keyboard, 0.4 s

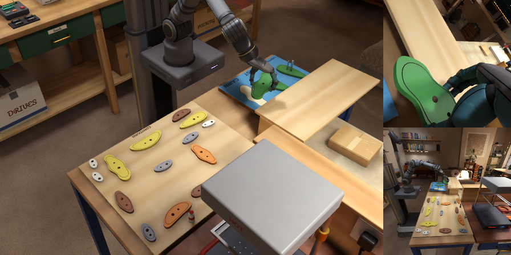R 222 754 1001, 0 100 0, 92 0 -40, 53, tips 13 7 105, 18 73 105, 3 72 105. Base. Camera 916, -2 69 73, 100 2 0

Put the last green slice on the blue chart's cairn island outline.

> d4 f13 w60 q31 x15 thumb -1 -1 1
